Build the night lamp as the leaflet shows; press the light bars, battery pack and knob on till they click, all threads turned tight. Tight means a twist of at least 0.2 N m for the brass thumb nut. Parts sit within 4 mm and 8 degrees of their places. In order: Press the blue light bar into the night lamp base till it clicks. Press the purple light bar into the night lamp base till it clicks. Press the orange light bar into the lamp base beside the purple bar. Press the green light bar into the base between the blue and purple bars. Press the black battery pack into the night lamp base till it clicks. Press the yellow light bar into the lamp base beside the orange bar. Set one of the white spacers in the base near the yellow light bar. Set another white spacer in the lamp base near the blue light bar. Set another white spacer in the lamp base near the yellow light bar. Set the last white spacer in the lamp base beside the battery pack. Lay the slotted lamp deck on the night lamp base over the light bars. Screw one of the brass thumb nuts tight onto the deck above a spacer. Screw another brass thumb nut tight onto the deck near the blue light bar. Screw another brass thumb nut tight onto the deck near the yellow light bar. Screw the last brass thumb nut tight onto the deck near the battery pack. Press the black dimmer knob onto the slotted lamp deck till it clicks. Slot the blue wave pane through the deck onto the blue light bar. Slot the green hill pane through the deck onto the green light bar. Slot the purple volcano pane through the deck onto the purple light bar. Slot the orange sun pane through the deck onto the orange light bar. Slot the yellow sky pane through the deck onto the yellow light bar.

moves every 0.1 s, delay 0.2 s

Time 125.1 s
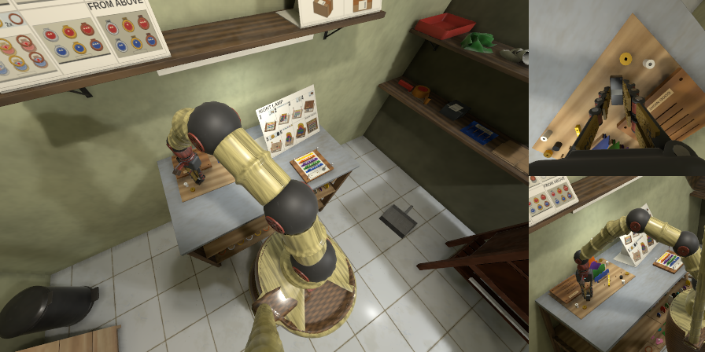C558 R414700374500600500407500536023e476564320

hold
R511492500
R523488502
R539487505500501500500
R551490507499503500500
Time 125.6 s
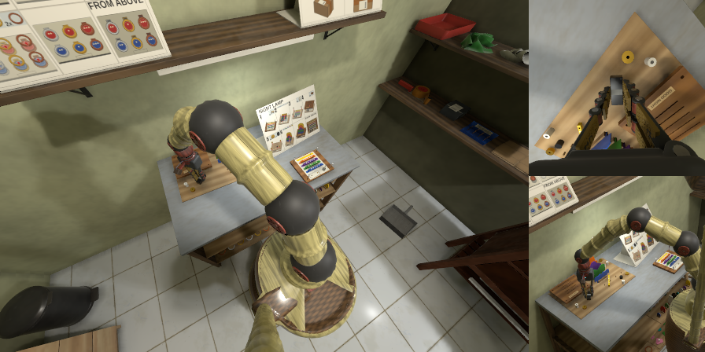C558 R417699374500600501407500536023e477563320

R558492509499504500500
R561494510500505499500
R562496509500507499500
R562496509500509499500
R563497509500510499500
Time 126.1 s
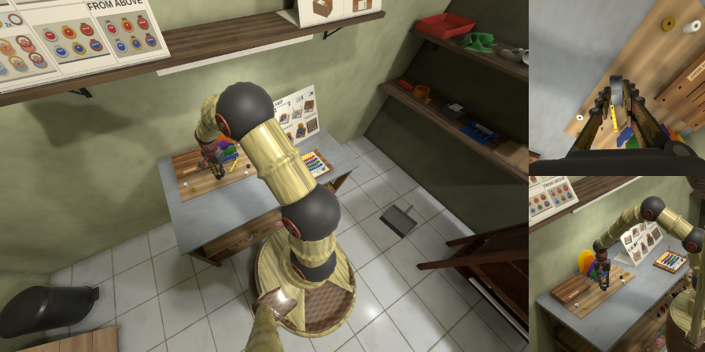C558 R444695378499600500409499542023e492554319

R563497509500510499500
R562497509500510499500
R562498509500510498500
R563499509500510498500
R563499510501510499500
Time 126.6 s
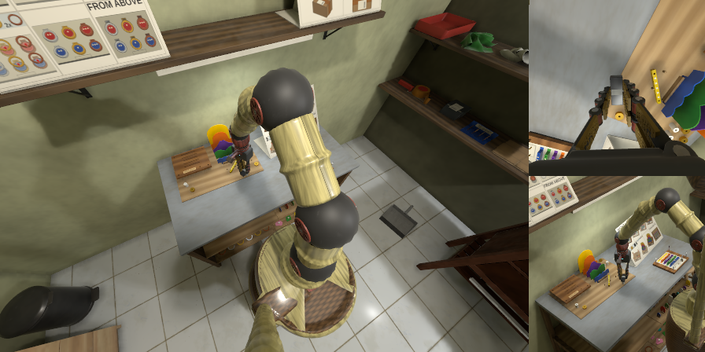C558 R477694383499600499419499558023e508548319

R563499509501510499500
R562498509500510499500
R562498509500510498500
R563499509500510498500
R563499509500509499500
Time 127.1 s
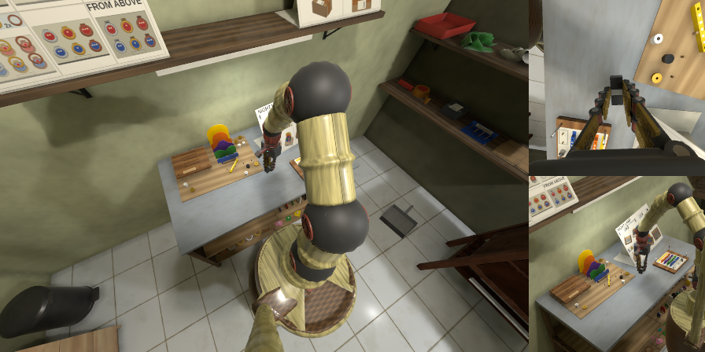C558 R510694389499600500431499572023e523546320

R562499508500509499500
R562499506500509498500
R562498504500508498500
R561498500500506498500
R559498495500505499500
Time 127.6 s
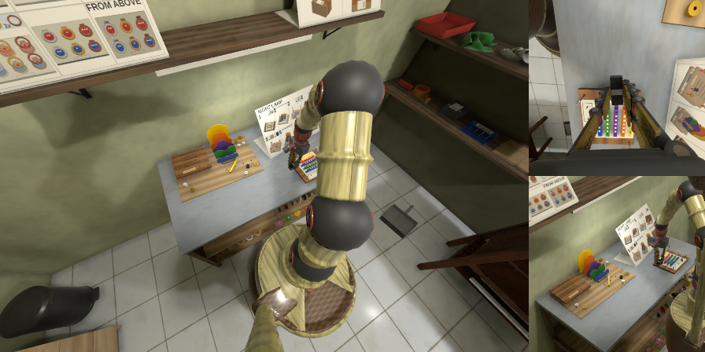C558 R547694393499600500445500584023e540547323

R548501487
R536503483500501498500
R521507486500501498500
R510510493
R503510497500500499500
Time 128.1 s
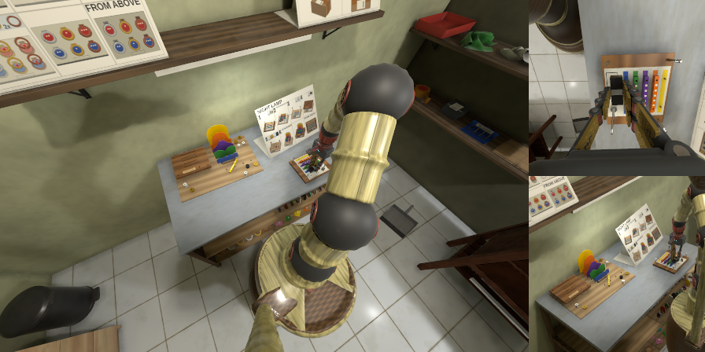C558 R568696388499600500450500586023e549547322

R501507499
R500502499
hold
hold
hold
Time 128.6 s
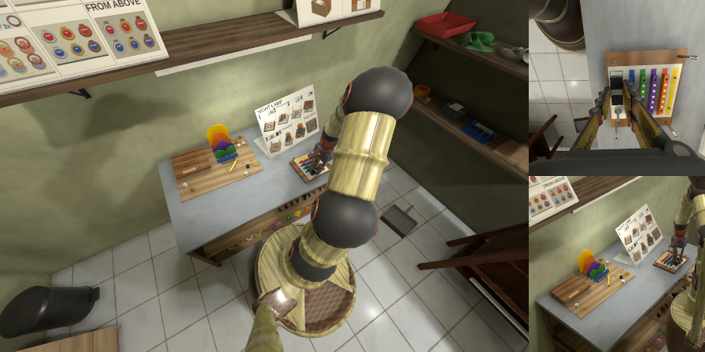C558 R570700387500600500450500587023e551549323

hold
hold
R498498499
R498498498
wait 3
R499501499500499500500
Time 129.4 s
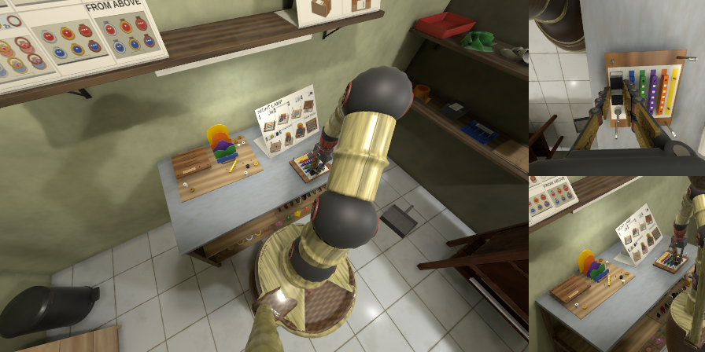C558 R570700387500600500450500587023e551549323

R498503498
R498504498500499500500
R499502499
R500502499
R500502499
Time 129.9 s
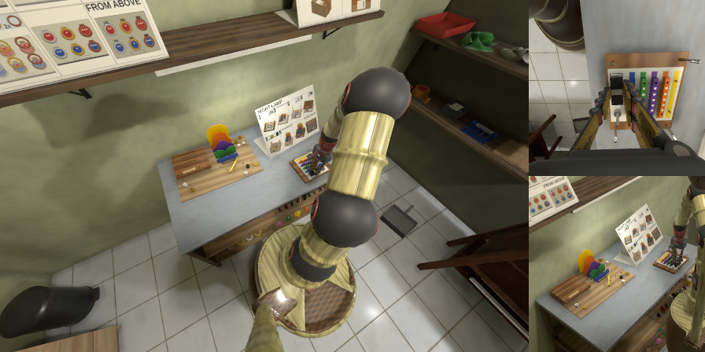C558 R569702387500600499449500586023e551550325

R500502498
R500502498
R499504498
R499505498
hold
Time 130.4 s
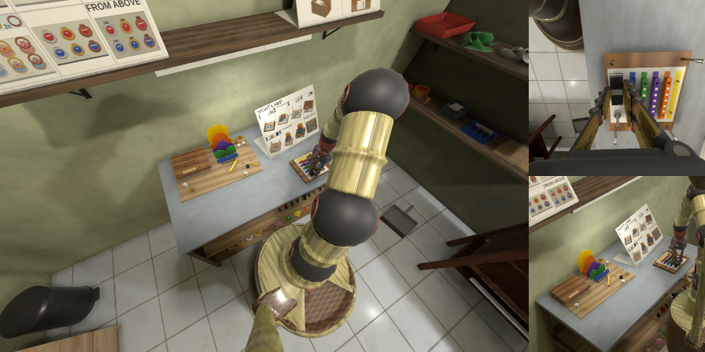C558 R570703387500600500449500586023e551551326

hold
R499503498
hold
R499504498
R499507499
R499511499
R499513499
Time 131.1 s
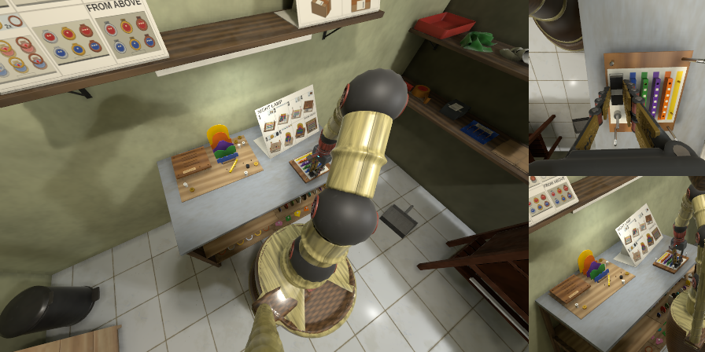C558 R570704387500600500449500586023e551552327

R499512499
R499513499
R499512499
R499505499
R499499499
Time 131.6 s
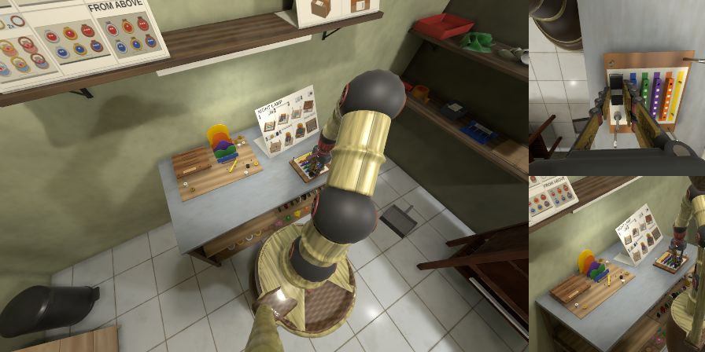C558 R570705388500600499449501586023e552553329

R499498499
Re502496503
hold
hold
R499500499
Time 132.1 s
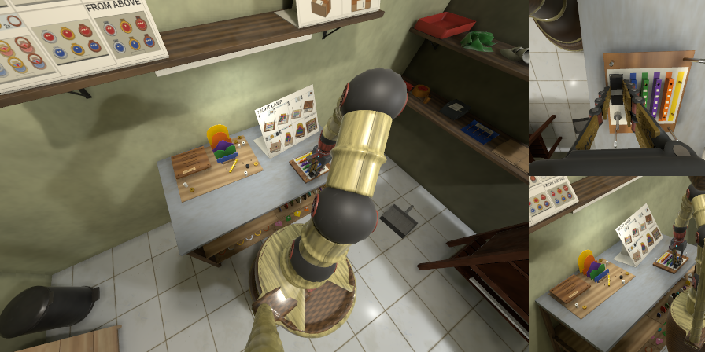C558 R569705387500600499449501586023e551552327

R499502499501500500510
R499502499501500500506
hold
hold
hold
hold
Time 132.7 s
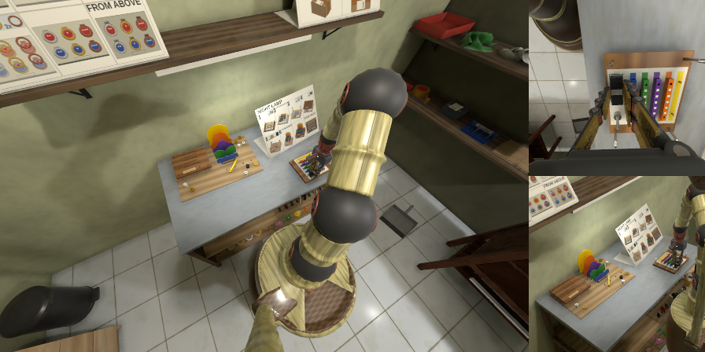C558 R570705387500600500449500586023e551552328

R500497498
R500490498
R498483499500500500486
R487477500500499500500
R473477501
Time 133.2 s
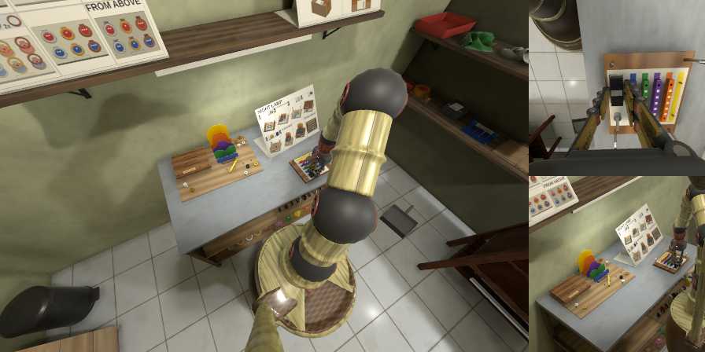C558 R569705387500600500449500586029e551551326

R457481503500497500500
R447486505500494500500
R442491505500491501500
R441493505500489501500
R441495504500487501500
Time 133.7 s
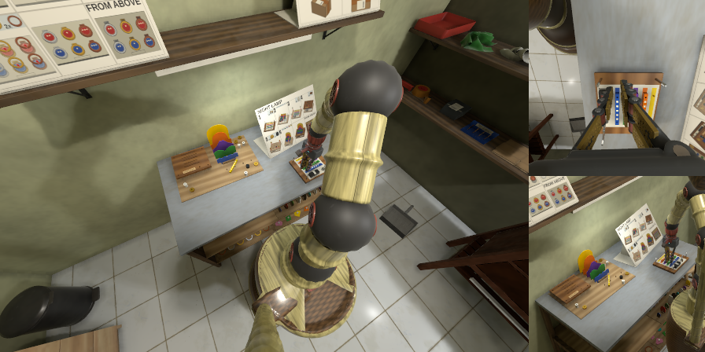C558 R553695389501600500445500583015e542546321

R441496504500487501500
R441498504500487501500
R441499504500486501500
R441499505500486501500
R441498505500486502500
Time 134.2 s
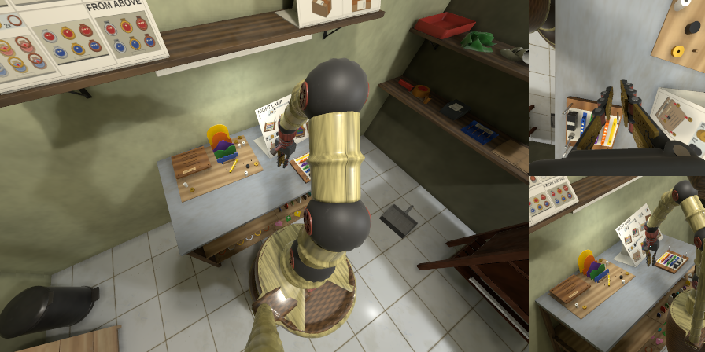C558 R518693392501600500426501567015e526546322

R441499505500486502500
R441499505500487501500
R441500505500487501500
R441500505500488501500
R442501505500490501500
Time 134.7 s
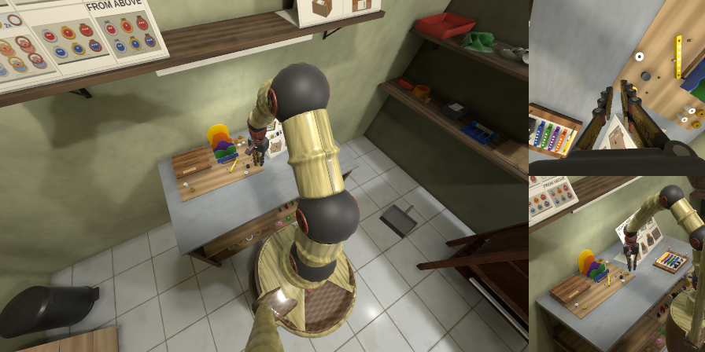C558 R490693394501600500412501548015e514549325

R444501505500492502500
R454502504
R465503503500498501500
R479505502
R489507501
